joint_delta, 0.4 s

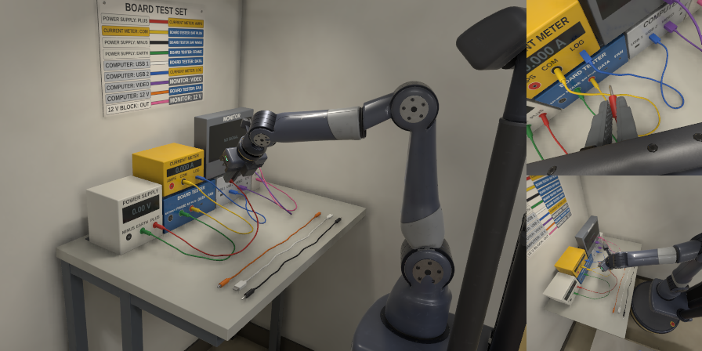R joints -16 18 82 -33 51 53, 591 58 169, 61 -26 -75, -39 -92 0, 9. Torso joints 275. Base. Camera -85 1008 569, 49 -81 -32, -85 -53 6

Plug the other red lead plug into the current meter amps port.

R478550443605434315491
